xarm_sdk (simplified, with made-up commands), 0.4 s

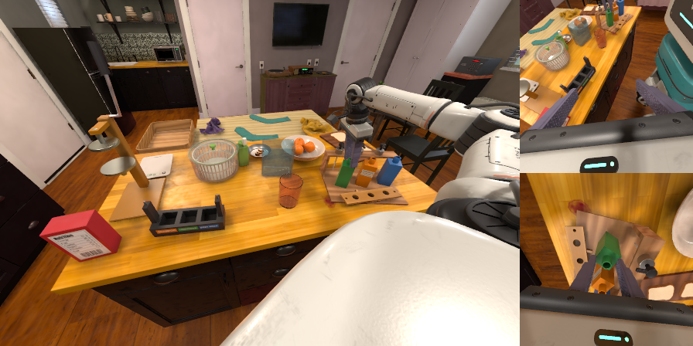R 299 -687 136, -15 -17 -97, 76 -65 0, 45. L 368 136 340, 2 -75 -66, -100 0 -3, 128. Base. Head -42 40. Camera 133 -57 531, 57 -52 -64, -67 -74 0
right.set_servo_cartesian([299.3, -687.1, 136.2, -180.0, 12.9, 49.1])
right.set_gripper_position(298)
left.set_servo_cartesian([367.6, 135.9, 339.9, -177.6, -48.6, -91.6])
left.set_gripper_position(850)
base.move(0.0, 0.0, 0.0)
head.move(-42.4, 40.0)

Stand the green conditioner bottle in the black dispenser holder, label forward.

right.set_servo_cartesian([299.9, -687.0, 138.2, -179.9, 12.9, 48.9])
right.set_gripper_position(99)
head.move(-42.3, 40.1)
